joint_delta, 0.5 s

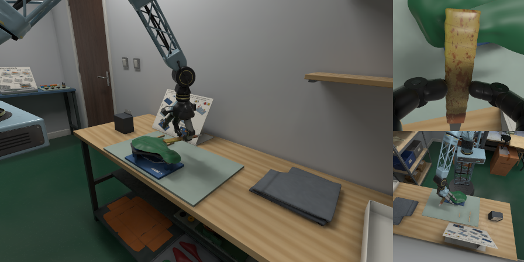R joints 13 40 -10 110 19 30 -104, 654 -217 153, 5 3 -100, 39 92 5, 25, tips 0 -26 158, 30 126 156, 0 23 161, -30 127 155. Torso joints 583. Base. Camera -36 -726 514, 79 50 -36, 55 -84 4

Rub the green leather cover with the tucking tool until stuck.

R398558432409511528692485t500507497m500487494r500500500 B500500500
